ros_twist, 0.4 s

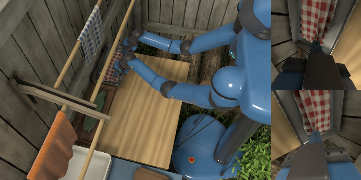R 761 -193 66, 49 7 -87, 86 12 50, 2. L 731 0 67, 50 7 -86, -86 -12 -50, 2. Base. Camera 152 812 1423, 25 -47 -85, -91 -41 -5

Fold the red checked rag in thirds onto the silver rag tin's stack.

right_twist: {linear: {x: -0.015, y: 0.000, z: -0.040}, angular: {x: -0.02, y: 0.14, z: 0.00}}
right_gripper: {position: 0.002}
left_twist: {linear: {x: -0.017, y: 0.000, z: -0.040}, angular: {x: -0.02, y: 0.15, z: 0.00}}
left_gripper: {position: 0.000}
cmd_vel: {linear: {x: 0.000, y: 0.000}, angular: {z: 0.000}}
